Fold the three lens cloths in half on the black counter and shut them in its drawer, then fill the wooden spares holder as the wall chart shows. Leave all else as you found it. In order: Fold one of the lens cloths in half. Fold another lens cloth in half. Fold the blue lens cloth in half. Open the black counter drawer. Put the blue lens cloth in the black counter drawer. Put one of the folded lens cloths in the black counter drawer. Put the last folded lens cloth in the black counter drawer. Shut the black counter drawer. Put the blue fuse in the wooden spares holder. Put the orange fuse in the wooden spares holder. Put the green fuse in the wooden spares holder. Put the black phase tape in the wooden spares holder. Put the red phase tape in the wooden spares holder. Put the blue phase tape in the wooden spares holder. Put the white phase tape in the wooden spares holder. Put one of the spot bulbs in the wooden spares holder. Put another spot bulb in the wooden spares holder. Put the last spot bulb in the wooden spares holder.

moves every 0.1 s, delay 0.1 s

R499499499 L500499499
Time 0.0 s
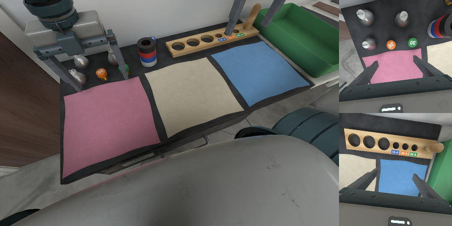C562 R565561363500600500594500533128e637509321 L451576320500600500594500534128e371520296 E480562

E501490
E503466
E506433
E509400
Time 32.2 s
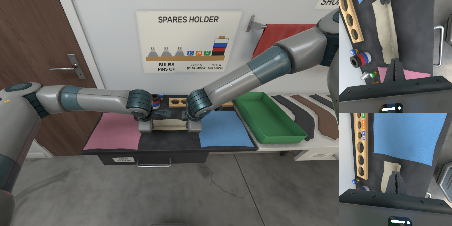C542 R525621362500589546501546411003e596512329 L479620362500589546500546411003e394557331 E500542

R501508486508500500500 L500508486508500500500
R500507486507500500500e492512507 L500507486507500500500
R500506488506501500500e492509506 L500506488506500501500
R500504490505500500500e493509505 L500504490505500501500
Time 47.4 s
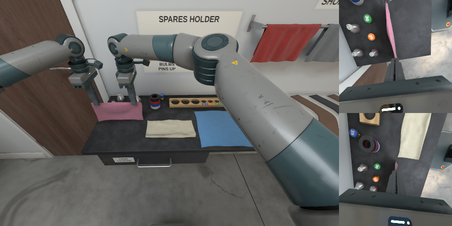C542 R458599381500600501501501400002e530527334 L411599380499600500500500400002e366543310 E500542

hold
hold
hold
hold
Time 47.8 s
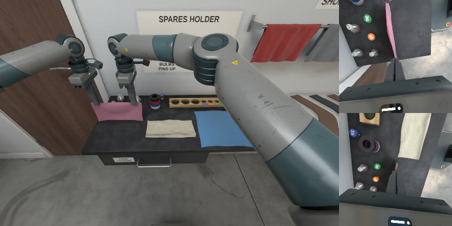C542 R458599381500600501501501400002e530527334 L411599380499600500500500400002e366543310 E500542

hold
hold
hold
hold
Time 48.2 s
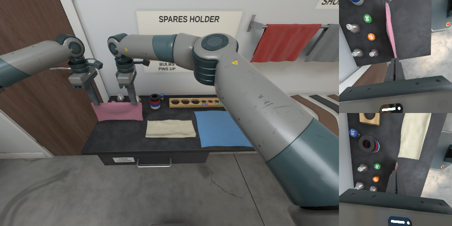C542 R458599381500600501501501400002e530527334 L411599380499600500500500400002e366543310 E500542

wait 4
R501500498 L501499498
R501501497501500500500 L501501498
R501503495502500500500 L501503496502500500500
R501505494503500500500 L501505495503500500500
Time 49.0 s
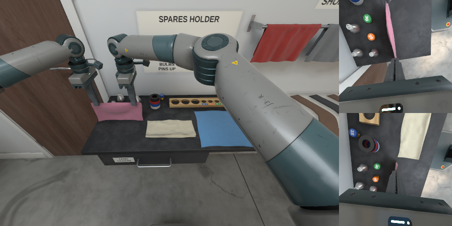C542 R458599380500600501501501400002e530527334 L411599380499600500500500400002e366544310 E500542

R501508492503500500500 L501507492504500500500
R501510490504500500500 L501509490505500499500
R502512489505500501500 L501511489506500499500
R502512488506500501500 L501512488506500499500
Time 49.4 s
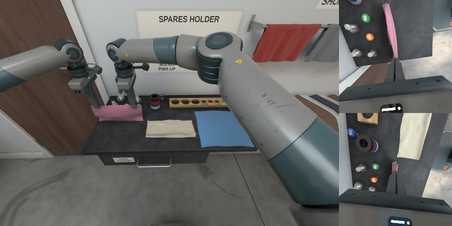C542 R458603378500600505501505400002e533527335 L411602378500600505501505400002e363545307 E500542

R502513487507501501500 L502513487507500499500
R501513486507500500500 L502513487508500500500
R501512486508500500500 L501513486508500500500
R501512485508500500500 L501512485508500500500
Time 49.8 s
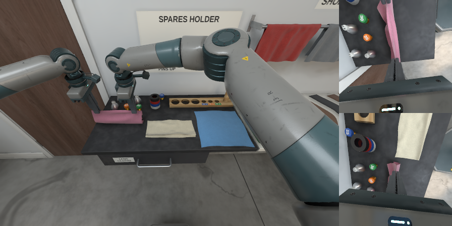C542 R458607374500599513501513401002e537525336 L412607374500599514501514401002e358548301 E500542

R501512486508500500500 L501511485508500500500
R501512485508500500500e499494498 L501511485508500500500
R501512486508500500500e497492497 L501512485508500500500
R501511485508500500500 L501511486508500500500
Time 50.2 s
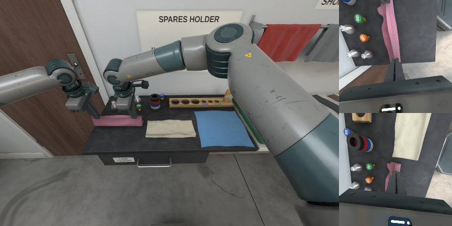C542 R458612370500597523500523403002e538523335 L412612369500597523501523403002e353551294 E500542

R501511485507500500500 L501511485507500500500
R501511484507500500500 L501511485507500500500
R502511485507500500500 L501510485507500500500
R501510484507500500500 L501510484507500500500
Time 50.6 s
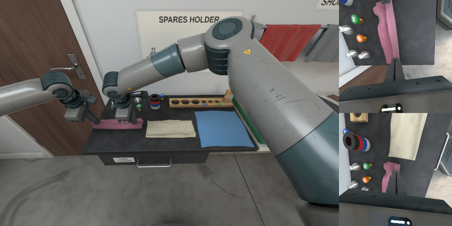C542 R458616365500595532500532405002e537520334 L412616365500595532501532405002e349553288 E500542

R501510484507500500500 L501510484507500500500
R501510484507500500500 L502510484507500500500
R501510484507500500500 L501510484507500500500
R501509484507500500500 L501509484507500500500
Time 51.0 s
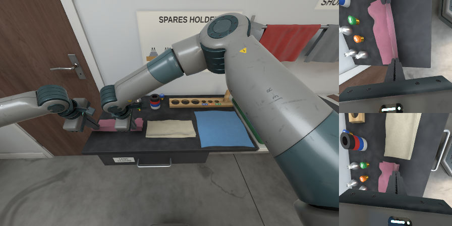C542 R458620360500592539500539408002e534518333 L412620360500592539501539408002e346556282 E500542

R501508485507500500500 L501509484507500500500
R501507485506500501500 L501508485506500500500
R501506487505500500500 L501506487505500500500
R502505490504500500500e495509501 L501504490504500500500
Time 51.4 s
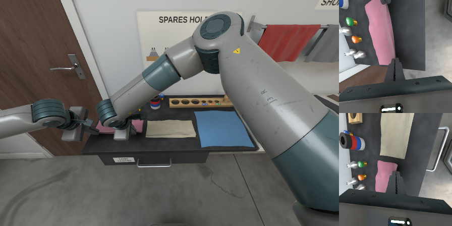C542 R458623355500589546500546411002e530518332 L412623355500589546501546411002e343558276 E500542

R501504493503500500500e497513503 L502503493503500500500
R501502495e502514505 L501502495502500500500
R501501497502500500500e502510504
hold
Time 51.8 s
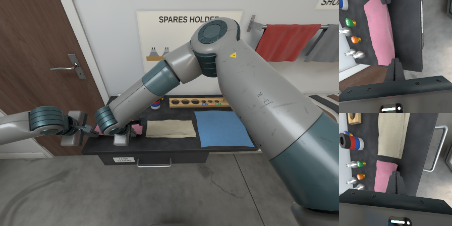C542 R458625353500587549500549413002e529520332 L412625353500587549501549413002e342558273 E500542

R501499498
hold
hold
hold
R501499499500500500516 L501499499501500500516
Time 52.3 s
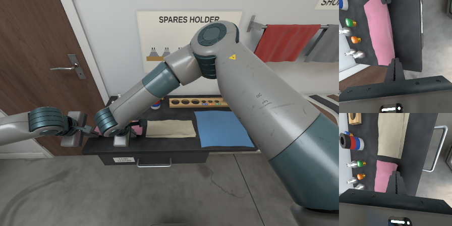C542 R458625353500587550500550413002e529522333 L412625353500587549501549413002e342558273 E500542

hold
hold
hold
hold
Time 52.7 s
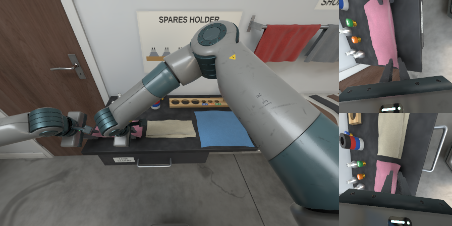C542 R458625353500587550500550413018e529522333 L412625352500587550501550413018e342558272 E500542

hold
L501498498
R501497497 L501497497
R501496496 L501496496
R501494494 L501494494
R501494493 L501493493
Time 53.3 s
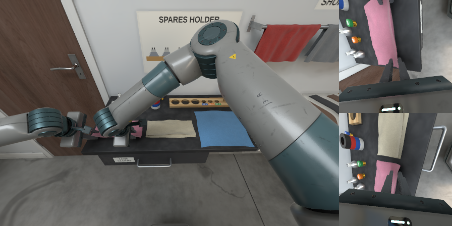C542 R458624352500587550500550413018e529521333 L412624352500587550501550413018e342558272 E500542

R501494492 L501493492
R501494492 L501493492
R501494492 L501493492
R501494492 L501494493
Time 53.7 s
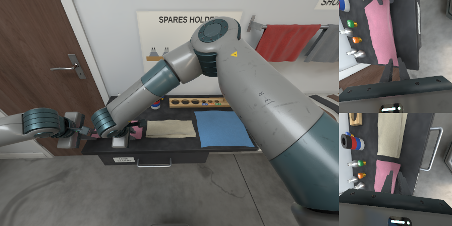C542 R458622350500587550500550413018e529520332 L412622349500586550501550414018e341558270 E500542

R501495493 L501495494
R500496495 L501496495
hold
hold
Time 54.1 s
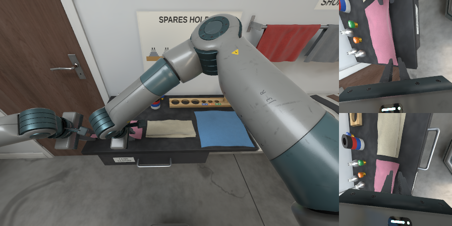C542 R458621348500587550500550413018e529519332 L412621348500586550501550414018e341557269 E500542

hold
R503498500500500500518 L503499500499500500518
R506497500 L505498500
R511496500499500500500 L510496501
R515495501498500501500 L515495501499500501500e505496518
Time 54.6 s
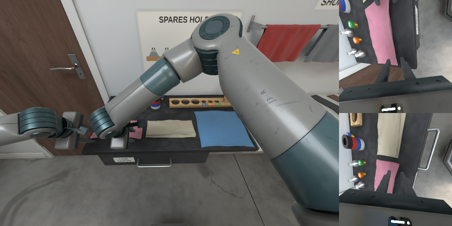C542 R459621348500587550501550413036e530518332 L412621348500587549501549413036e341557270 E500542

R521494501497500501500 L521493501498500501500e509496526
R526493502497500500500 L526492502497500501500e512497532
R532491503496500500500 L532491503496500500500
R536490503496500500500 L536490504495500500500
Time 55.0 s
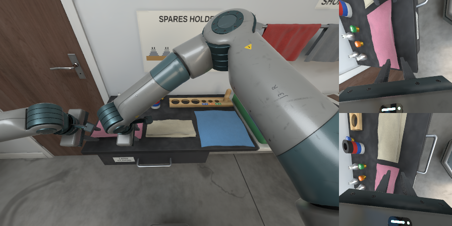C542 R465619349499588548500548412036e537516333 L418618348500588548501548412036e344555278 E500542

R542490504495500500500e543489504 L541489504495500500500
R546490505494500500500 L545489504494500500500
R548490505494500500500 L548490505494500500500
R548490505494500500500 L549491505494500500500
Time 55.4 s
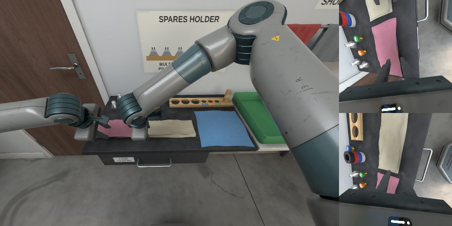C542 R478616350499590543500543410036e551513334 L431616350500591542501542409036e352555293 E500542

R548491505494500499500 L549492505494501500500
R548492506494500499500e551495496 L548493505494501500500
R548494505494500500500e551497494 L548493505494500500500
R548495505494501500500e551498492 L548494506495500500500
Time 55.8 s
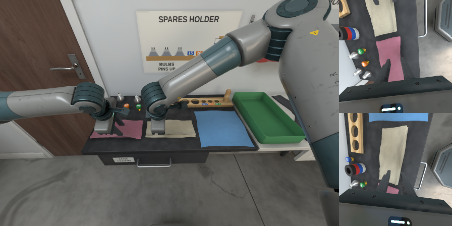C542 R494613352500593536501536407036e569511334 L447613352500593536500536407036e365554310 E500542

R549496505494501500500e551501491 L548495506495500500500
R549497506494500500500e550502489 L548497506495500500500
R548497506494500500500e549503488 L548497506494500500500
R548499506495500500500 L548499505494500500500
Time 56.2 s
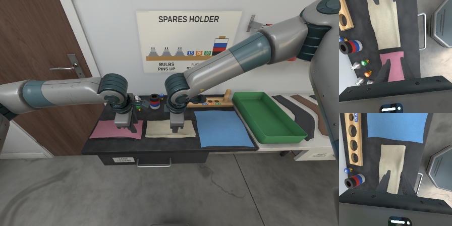C542 R510612354499596529500529404036e587510331 L463612354500596529500529404036e380552323 E500542

R548500506495500499500 L548499506495501500500
R548501506495500499500 L548500506496501500500
R547502506495500499500 L548501506496500500500
R547502507495500500500 L548503506496500500500
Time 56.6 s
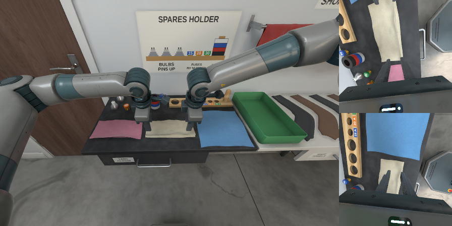C542 R526612357499597523501523403036e603512326 L479612357499597523500523403036e396552332 E500542

R548503507495501500500e538509482 L547504507496500500500
R548504507496501500500 L547504507496500499500
R547505507496500500500 L547505507495500499500
R546506507496500499500 L547506507496500499500
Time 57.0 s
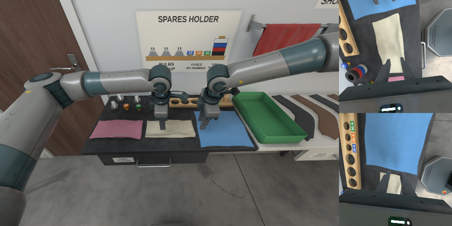C542 R542613359499598518500518402036e616515319 L496613359499598517500517402036e412553338 E500542

R547507507495500499500 L546507507496500500500e549502509
R547508507495500499500 L546508507496500500500
R546508508495500500500e524513485 L546508508496500499500
R546509507495500500500e522512485 L546509508496500499500
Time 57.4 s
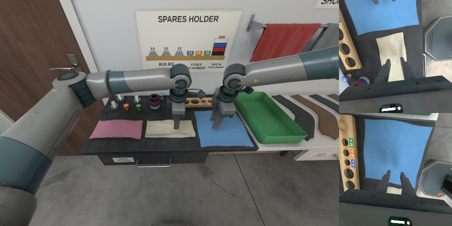C542 R558616362499599512500512401036e627519313 L512616362499599511500511401036e429554342 E500542

R546510508496500500500e519513487 L546510508496500499500
R546511508496500499500e517512488 L546511507496500499500
R543511508496500499500 L544511507496500499500
R540511507496500499500 L540511507497500500500
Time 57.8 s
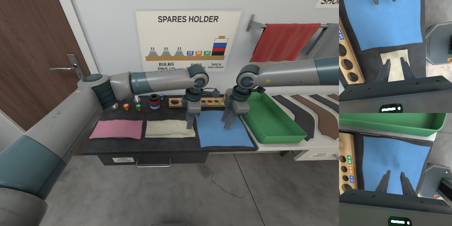C542 R574620365499600507500507400036e635523307 L528620365499600506500506400036e445556342 E500542

R535510506497500499500 L534511506498500500500
R530509505497500500500 L530510505498500500500
R525507503 L524508504
R519505503498500500500e505512498 L519506503499500499500
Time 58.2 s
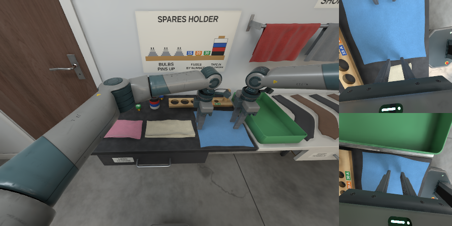C542 R587624367499600502501502400036e639528304 L540624367499600501500501400036e460559340 E500542

R513504502e504512499 L513504502
R508502501e503512500 L508502501
Re502508500
L501499499500500500500
